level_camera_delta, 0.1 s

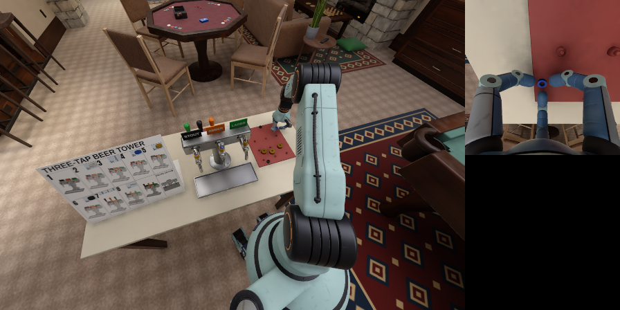R 273 727 647, 0 100 1, -98 0 21, 25, tips 0 -21 133, 18 10 133, -18 10 132. Base. Camera 741, 0 85 53, 100 0 0

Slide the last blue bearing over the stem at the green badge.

R500505501500500500499t500500500i500500500m500500500
